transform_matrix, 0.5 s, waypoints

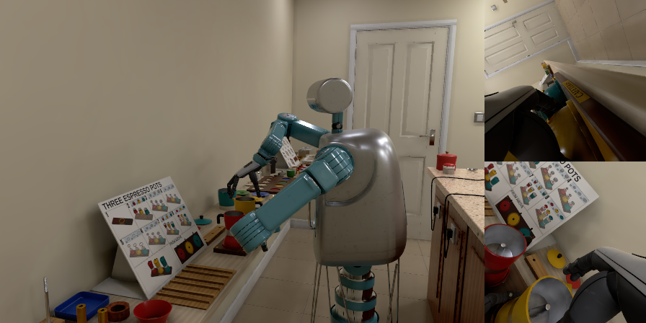R 438 -48 178, 0 -1 -100, 94 33 0, 96, tips 15 -8 124, 24 102 125, 6 103 125. L 433 -44 44, 89 -30 -34, 31 95 0, 76, tips 14 -3 125, 23 -97 127, 6 -92 126. Base. Camera -18 1403 551, 30 -94 -16, -95 -31 0
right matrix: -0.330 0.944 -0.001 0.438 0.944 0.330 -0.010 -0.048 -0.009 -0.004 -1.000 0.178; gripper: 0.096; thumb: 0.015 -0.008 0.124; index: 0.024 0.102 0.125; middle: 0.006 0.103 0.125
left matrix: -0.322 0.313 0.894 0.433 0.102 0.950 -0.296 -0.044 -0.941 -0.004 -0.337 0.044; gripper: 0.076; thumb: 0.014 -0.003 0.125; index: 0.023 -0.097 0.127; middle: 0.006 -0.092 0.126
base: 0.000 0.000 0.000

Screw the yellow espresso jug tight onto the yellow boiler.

right matrix: -0.934 0.358 0.000 0.438 0.358 0.934 -0.007 -0.049 -0.003 -0.007 -1.000 0.178; gripper: 0.095; thumb: 0.015 -0.009 0.124; index: 0.023 0.103 0.126
left matrix: -0.320 0.315 0.894 0.434 0.108 0.949 -0.295 -0.045 -0.941 0.002 -0.338 0.043; gripper: 0.062; thumb: 0.015 -0.045 0.118; index: 0.023 -0.085 0.129; middle: 0.007 -0.070 0.122
